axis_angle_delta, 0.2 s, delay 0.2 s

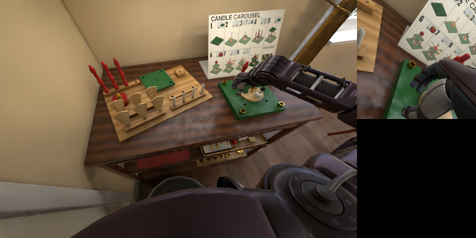R 458 -359 96, 2 -1 -100, 96 -26 2, 32, tips 12 17 105, 20 61 106, 5 61 105, -8 34 55, -18 33 50. Base. Camera 119 -18 485, 53 -12 -84, -22 -98 0

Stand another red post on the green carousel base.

position: 1.6 2.5 0.7; rotation: 0.96 -0.19 0.22 3.4; gripper: 3.2; thumb: 0.0 0.0 0.0; index: 0.0 0.0 0.0; little: 0.0 0.0 0.0
base: 0.0 0.0 0.0
